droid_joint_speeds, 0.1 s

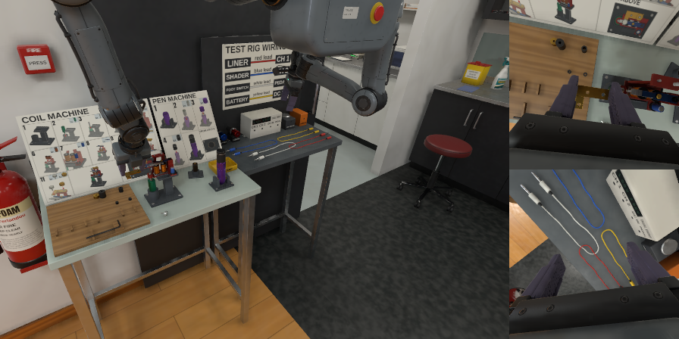R joints -10 5 -11 120 31 -99 95, 391 -218 1098, 19 8 -98, 91 -40 14, 94. L joints -11 93 -64 111 16 -19 -93, 264 506 1030, 50 1 -87, 2 -100 -1, 47. Torso joints 711. Base. Camera -601 650 1523, 70 -50 -51, -56 -83 5

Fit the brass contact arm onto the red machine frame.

[0.00, 0.00, 0.00, 0.00, 0.00, 0.00, 0.00, 0.00, 0.11, 0.33, 0.13, 0.62, -0.20, -0.33, 0.14, 0.61, 0.000, 0.000, 0.000, 0.00]
